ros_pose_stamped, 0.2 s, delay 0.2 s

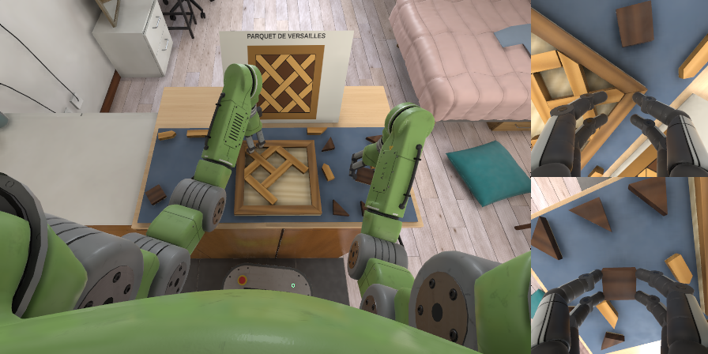R 463 -276 65, 0 0 -100, 22 98 0, 44, tips 18 -30 146, 18 30 146, -18 30 146, -18 -30 146. L 545 102 70, 0 0 -100, 78 62 -1, 34, tips 18 25 147, 18 -25 147, -18 -25 147, -18 25 147. Base. Head 5 64. Camera 95 4 752, 43 4 -90, 9 -100 0
right_pose: {position: {x: 0.4627, y: -0.2765, z: 0.0649}, orientation: {x: 0.111, y: 0.994, z: 0.002, w: 0.001}}
right_gripper: {position: 0.0444}
right_thumb: {thumb_x: 0.0185, thumb_y: -0.0304, thumb_z: 0.1462}
right_index: {index_x: 0.0184, index_y: 0.0300, index_z: 0.1465}
right_middle: {middle_x: -0.0184, middle_y: 0.0300, middle_z: 0.1462}
right_ring: {ring_x: -0.0184, ring_y: -0.0305, ring_z: 0.1464}
left_pose: {position: {x: 0.5451, y: 0.1021, z: 0.0702}, orientation: {x: -0.433, y: -0.901, z: 0.002, w: 0.001}}
left_gripper: {position: 0.0344}
left_thumb: {thumb_x: 0.0184, thumb_y: 0.0252, thumb_z: 0.1469}
left_index: {index_x: 0.0184, index_y: -0.0252, index_z: 0.1471}
left_middle: {middle_x: -0.0184, middle_y: -0.0250, middle_z: 0.1468}
left_ring: {ring_x: -0.0184, ring_y: 0.0246, ring_z: 0.1466}
base: {forward: 0.0000, left: 0.0000, turn_left: 0.000}
head: {pan: 0.095, tilt: 1.122}

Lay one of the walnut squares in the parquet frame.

right_pose: {position: {x: 0.4777, y: -0.1707, z: 0.0738}, orientation: {x: 0.196, y: 0.981, z: 0.000, w: 0.002}}
right_gripper: {position: 0.0299}
right_thumb: {thumb_x: 0.0185, thumb_y: -0.0210, thumb_z: 0.1435}
right_index: {index_x: 0.0184, index_y: 0.0169, index_z: 0.1431}
right_middle: {middle_x: -0.0184, middle_y: 0.0169, middle_z: 0.1428}
right_ring: {ring_x: -0.0184, ring_y: -0.0174, ring_z: 0.1430}
left_pose: {position: {x: 0.5666, y: 0.1724, z: 0.0707}, orientation: {x: -0.530, y: -0.848, z: -0.002, w: 0.001}}
left_gripper: {position: 0.0348}
left_thumb: {thumb_x: 0.0184, thumb_y: 0.0256, thumb_z: 0.1469}
left_index: {index_x: 0.0184, index_y: -0.0253, index_z: 0.1470}
left_middle: {middle_x: -0.0184, middle_y: -0.0246, middle_z: 0.1468}
left_ring: {ring_x: -0.0184, ring_y: 0.0254, ring_z: 0.1466}
